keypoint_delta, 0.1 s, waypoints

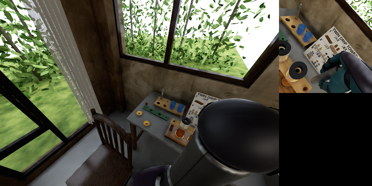R 462 473 313, 0 100 0, 24 0 97, 13, tips 15 32 124, 23 60 125, 6 60 125, -10 43 56, -22 42 51. Base. Camera 1529, 0 62 79, 100 0 0

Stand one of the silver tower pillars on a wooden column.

R507523484500500513493501488t502522492i498487495m500490495r500500500l501499501 B500500500
